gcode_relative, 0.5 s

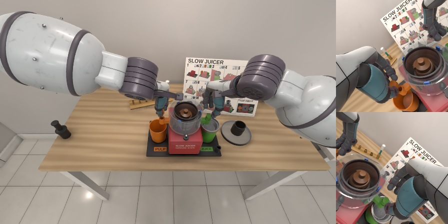R 600 -175 217, -1 1 -100, 98 18 -1, 33, tips 21 31 153, 34 84 154, 9 84 154. L 598 28 216, 0 0 -100, -98 18 0, 12, tips 22 -42 153, 34 -76 155, 8 -72 154. Base. Head 0 48. Camera 203 0 641, 67 0 -74, 0 -100 0

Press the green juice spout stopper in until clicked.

T1 G91 G1 X-0.4 Y-1.2 Z-17.1 A-0.5 B-0.5 C0.0 S32.7
T2 G91 G1 X0.8 Y-0.1 Z-6.9 A0.0 B0.5 C0.5 S0.0
